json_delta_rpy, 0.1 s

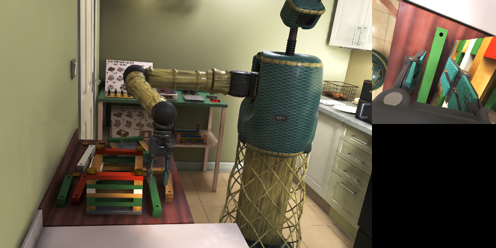R 735 -412 101, 18 2 -98, 42 -91 6, 42. Base. Camera 1750 -95 626, -93 -21 -29, -25 97 9

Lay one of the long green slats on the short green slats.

{"arm": {"position": {"x": 0.9, "y": -0.6, "z": -14.1}}}
